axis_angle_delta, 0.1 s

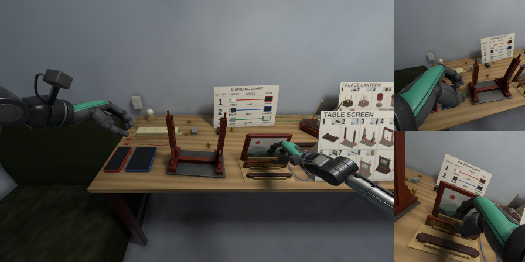R 542 -310 905, 37 29 -88, 93 -10 36, 12, tips 16 35 123, 23 61 124, 6 63 124, -10 40 64, -21 39 58. L 479 210 1096, 16 -54 -83, -99 -9 -13, 20, tips 15 -29 124, 24 -65 126, 6 -64 125, -10 -40 66, -22 -39 59. Base. Head 0 30. Camera 136 0 1335, 81 0 -59, 0 -100 0

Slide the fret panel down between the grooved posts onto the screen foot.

right position: 0.1 -0.1 -0.2; rotation: -0.57 -0.81 -0.15 0.5; gripper: 1.2; thumb: 0.0 -0.2 0.0; index: 0.0 0.1 0.0; middle: 0.0 0.0 0.1; ring: -0.1 0.0 0.2; little: 0.0 0.0 0.0
left position: 0.4 1.3 -1.8; rotation: -0.53 0.47 0.70 5.3; gripper: 2.0; thumb: 0.0 0.1 0.0; index: 0.0 0.0 0.0; middle: 0.0 0.0 0.0; ring: 0.0 0.0 0.0; little: 0.0 0.0 0.0
base: 0.0 0.0 0.0
